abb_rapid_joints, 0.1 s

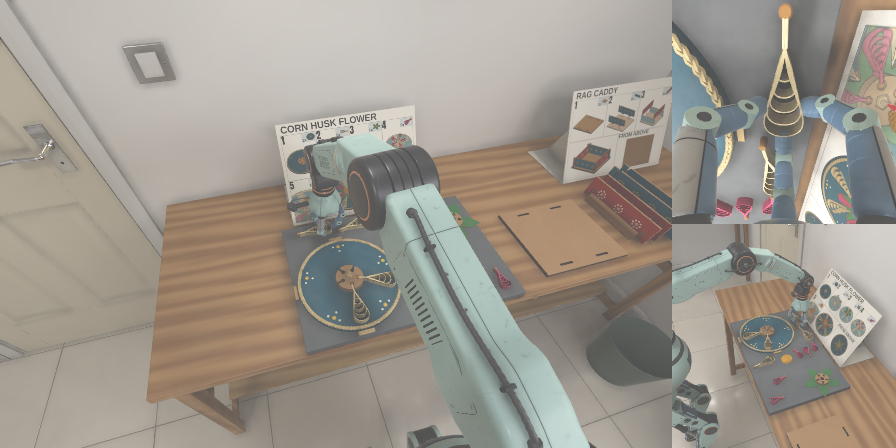R joints -4 60 57 -1 55 32, 636 45 36, 0 0 -100, 89 -46 0, 32, tips 0 -24 147, 20 12 147, -21 12 146. Torso joints 269. Base. Camera 47 188 755, 62 -19 -76, -29 -96 0
MoveAbsJ [-3.9,60.1,57.0,-0.9,54.9,31.9], vmax, fine, tool0;
g_MoveTo 32.3;
Set_thumb [0.0,-24.4,146.5];
Set_index [20.4,12.4,146.6];
Set_middle [-21.1,12.0,146.5];
Set_torso [268.8];
Set_base [0.0,0.0,0.0];

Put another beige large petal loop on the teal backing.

MoveAbsJ [-3.9,59.2,57.4,-0.9,55.3,31.9], vmax, fine, tool0;
g_MoveTo 17.6;
Set_thumb [0.0,-15.0,143.0];
Set_index [9.1,5.3,141.4];
Set_middle [-11.2,6.8,142.2];
Set_base [0.1,0.0,0.0];
